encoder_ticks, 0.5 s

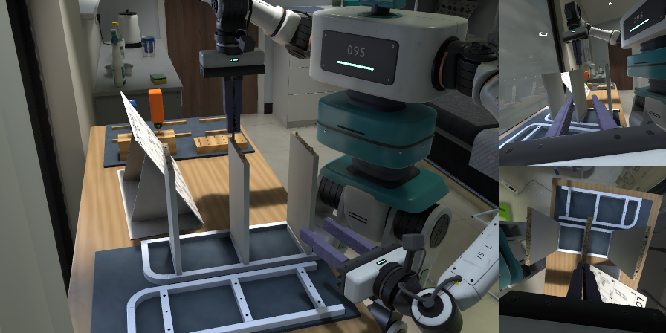R joints 124 32 -109 105 -62 84 5, 411 -121 310, 0 0 -100, 88 -47 0, 4. L joints 74 49 -113 62 9 87 55, 456 169 198, -17 -99 0, -99 17 1, 45. Torso joints 378. Base. Camera 1042 621 675, -61 -67 -43, -74 68 0
3464,2414,813,3246,1346,3003,2103,4,2888,2601,760,2758,2156,3035,2669,45,378,0,0,2048

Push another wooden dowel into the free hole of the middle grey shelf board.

3455,2414,807,3252,1336,2994,2106,0,2889,2601,760,2758,2156,3035,2669,45,378,0,0,2048
